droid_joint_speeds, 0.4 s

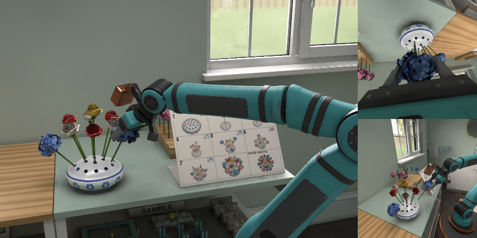R joints -58 -39 132 -13 40 18, 299 300 994, 49 54 -68, -73 68 1, 76. Base. Camera -901 121 1423, 95 0 -30, 0 -100 -1

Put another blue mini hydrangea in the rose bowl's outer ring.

[-0.01, 0.02, 0.03, -0.03, -0.04, 0.04, 0.34, 0.000, 0.000, 0.000]
